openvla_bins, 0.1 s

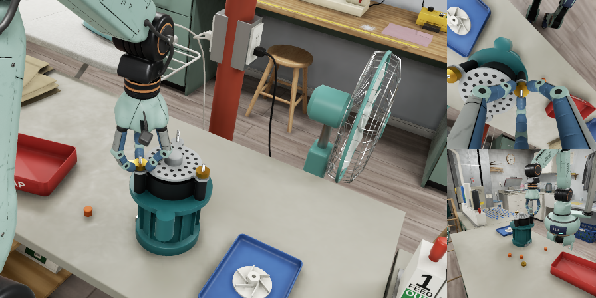R -156 23 834, -13 80 58, -94 -28 17, 21, tips 0 -18 146, 15 9 146, -16 9 147. Base. Camera 733, 13 -81 -58

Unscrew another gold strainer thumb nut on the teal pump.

128 128 128 134 92 101 10 128 128 128 128 128 128 128 128 128 128 128 128
